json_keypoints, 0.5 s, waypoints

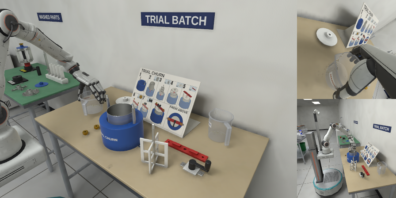R 596 124 95, -12 -7 -99, 52 -86 -1, 136, tips 23 -13 175, 30 152 174, 6 142 178, -18 142 173, -39 140 150. Base. Camera -45 -884 641, 69 58 -44, 63 -78 -3
{"arm": {"points": [610.8, 131.4, 213.5, 555.8, 190.4, 95.1, 636.8, 56.8, 94.1], "thumb": [22.6, -12.7, 174.9], "index": [30.4, 152.0, 174.2], "middle": [6.0, 141.9, 178.4], "ring": [-17.8, 141.7, 172.7], "little": [-39.5, 139.9, 149.7]}, "base": [0.0, 0.0, 0.000]}

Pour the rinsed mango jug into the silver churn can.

{"arm": {"points": [610.4, 131.5, 188.7, 559.0, 185.5, 70.4, 632.4, 61.9, 69.4], "thumb": [20.0, 5.0, 177.3], "index": [28.2, 129.5, 180.0], "middle": [6.7, 124.7, 178.7], "ring": [-17.8, 141.6, 172.7], "little": [-39.3, 142.3, 149.0]}, "base": [0.0, 0.1, 0.000]}
